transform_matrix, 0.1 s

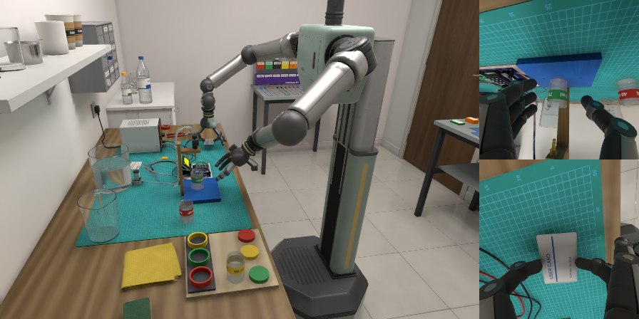R 496 -462 37, 0 0 -100, -99 16 0, 46, tips 0 -33 130, 23 88 141, 0 30 132, -23 78 145. L 489 36 97, 69 -17 -70, 24 97 -1, 69, tips 0 44 145, 23 -42 146, 0 -43 146, -23 -42 146. Base. Camera 613 1211 710, -16 -89 -42, -99 17 1
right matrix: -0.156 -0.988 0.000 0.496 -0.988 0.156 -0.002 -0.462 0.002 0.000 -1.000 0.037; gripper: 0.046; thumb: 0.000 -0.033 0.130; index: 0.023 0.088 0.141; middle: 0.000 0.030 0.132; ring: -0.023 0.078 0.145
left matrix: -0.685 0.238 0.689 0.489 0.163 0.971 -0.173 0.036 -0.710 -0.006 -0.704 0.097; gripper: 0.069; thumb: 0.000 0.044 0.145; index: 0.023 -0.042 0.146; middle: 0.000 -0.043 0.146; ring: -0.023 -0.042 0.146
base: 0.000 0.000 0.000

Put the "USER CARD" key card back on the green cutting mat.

right matrix: -0.130 -0.992 -0.001 0.486 -0.992 0.130 -0.001 -0.497 0.001 0.001 -1.000 0.030; gripper: 0.031; thumb: 0.000 -0.026 0.127; middle: 0.000 0.018 0.128
left matrix: -0.685 0.238 0.689 0.489 0.162 0.971 -0.173 0.036 -0.710 -0.007 -0.704 0.097; gripper: 0.070; index: 0.023 -0.043 0.146
